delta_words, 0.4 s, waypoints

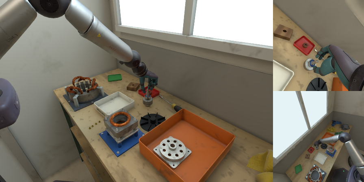R 38 427 727, 0 100 0, 70 0 72, 31, tips 15 23 124, 24 69 126, 6 69 126, -10 40 66, -22 39 60. Base. Camera 1360, -3 51 86, 100 5 0

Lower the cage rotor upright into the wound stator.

R down 23 away 1 close 9t501509499i499494498m500494498r500500499l501500499 B500500500
